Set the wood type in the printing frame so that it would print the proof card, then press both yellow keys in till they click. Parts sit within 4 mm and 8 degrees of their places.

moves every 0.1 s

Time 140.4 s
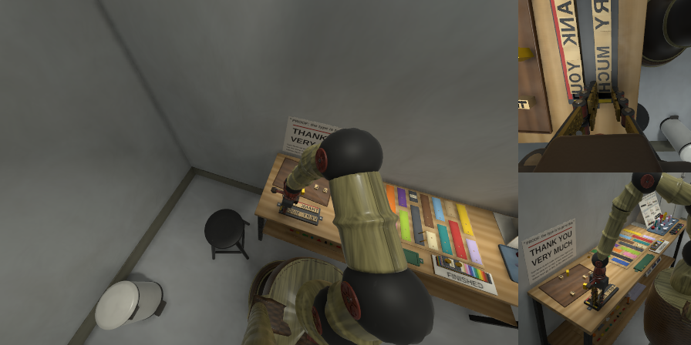C557 R539730339500600500467500405025e545565298

hold
hold
hold
hold
R501496500
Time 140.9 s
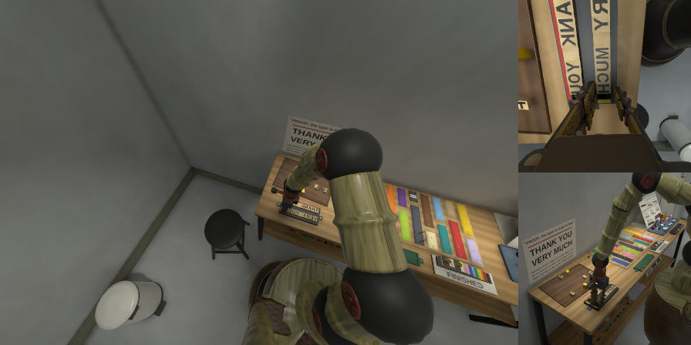C557 R539731339500600500467500405033e545565299

R500488500
R501479500
R506477504500498500500
R513481510500496500500
R522488521500494500500
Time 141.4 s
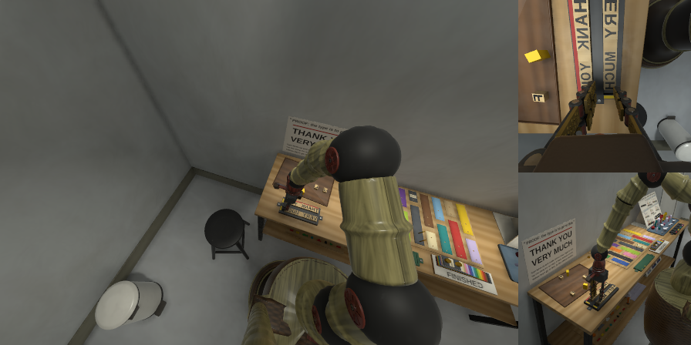C557 R542722342500600500470500405033e547559295

R531494529500491500500
R538498536500488500500
R541499538500488499500
R539498535501489499500
R533498530501490499500
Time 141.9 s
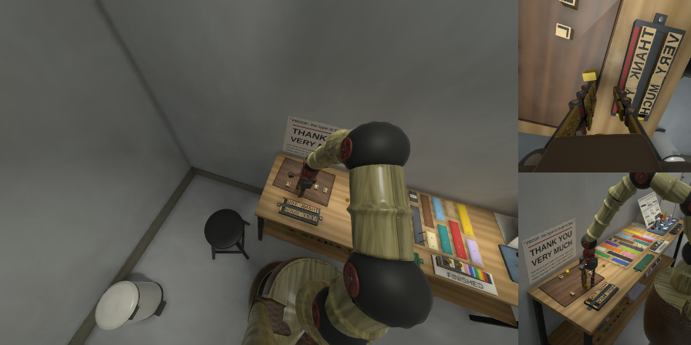C557 R562721361499600500491500400033e557564302

R524498520501492499500
R514498512501495499500
R506498504
R502499500
hold
